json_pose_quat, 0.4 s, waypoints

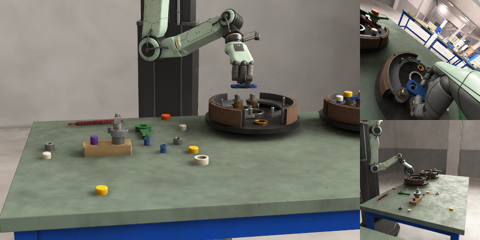R 305 301 940, 4 1 -100, 98 20 4, 16, tips 23 32 129, 23 80 131, 8 54 76, -13 52 67. Base. Camera 2291 193 1349, -96 -6 -26, -6 100 0
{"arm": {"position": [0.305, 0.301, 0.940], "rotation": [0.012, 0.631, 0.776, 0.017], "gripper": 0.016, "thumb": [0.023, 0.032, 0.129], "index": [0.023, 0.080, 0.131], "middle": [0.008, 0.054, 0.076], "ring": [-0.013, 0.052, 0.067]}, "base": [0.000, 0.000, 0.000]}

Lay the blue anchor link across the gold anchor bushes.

{"arm": {"position": [0.297, 0.305, 0.921], "rotation": [0.008, 0.629, 0.777, 0.014], "gripper": 0.001, "thumb": [0.024, 0.040, 0.125], "index": [0.025, 0.069, 0.127]}}
